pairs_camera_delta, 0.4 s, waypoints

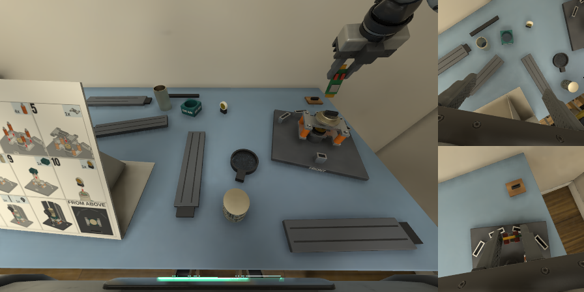R 341 -205 414, 15 27 95, 98 7 -18, 31. L -197 -265 224, 18 48 86, 70 55 -46, 110. Base. Head 0 50. Camera 362, 0 -64 -77

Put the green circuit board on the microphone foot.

R: position x=-38 y=+38 z=-71 rotation rx=-4.6 ry=+5.2 rz=+1.8 grip=-5 | L: position x=+0 y=+0 z=+0 | base forward=+0 left=+0 turn_left=+0.0
